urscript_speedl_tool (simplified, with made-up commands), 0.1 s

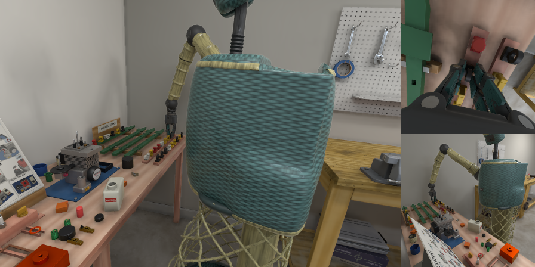R -187 486 1501, 0 100 0, 98 0 -20, 21. Base. Camera 529, 2 29 96, 100 -7 0

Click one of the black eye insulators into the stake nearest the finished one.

speedl(in_tool([0.000, 0.000, 0.000, 0.00, 0.00, 0.00]), a=5)
rq_move(254)
set_base([0.000, 0.000, 0.00])
